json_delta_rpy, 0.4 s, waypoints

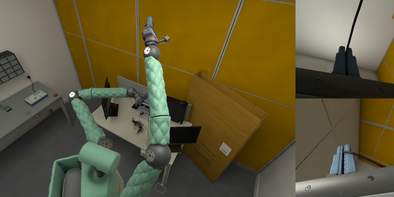R 460 485 1460, 15 84 53, 49 40 -78, 2. L 488 452 823, 64 -77 -4, 77 64 0, 2. Camera 199 -455 1793, 20 69 -69, 97 -25 3

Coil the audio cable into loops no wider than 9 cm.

{"right": {"position": {"x": -5.2, "y": -60.6, "z": -40.0}, "rotation": {"roll": -0.2, "pitch": 9.7, "yaw": 5.8}, "grip": 0.00}, "left": {"position": {"x": -0.1, "y": -20.6, "z": 15.0}, "rotation": {"roll": 19.8, "pitch": -20.5, "yaw": -8.3}, "grip": 0.00}}
